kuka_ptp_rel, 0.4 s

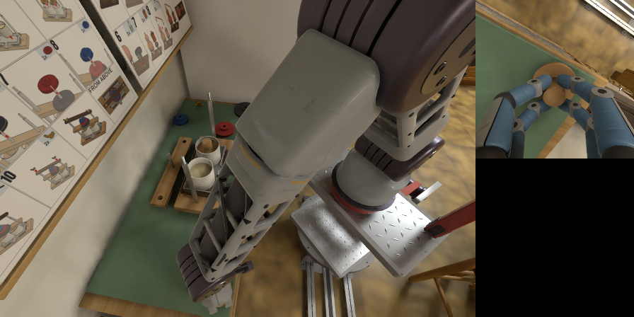R joints 0 37 117 0 25 -79, 749 4 52, 0 0 -100, 19 98 0, 5, tips 19 -11 145, 18 10 146, -18 10 145, -18 -11 146. Torso joints 454. Base. Camera 742 96 688, -31 -53 -79, -86 51 0

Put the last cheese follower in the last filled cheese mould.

PTP_REL {A1 5.96, A2 -6.49, A3 5.94, A4 0.29, A5 -0.18, A6 -6.21}
GRIP(0.0)
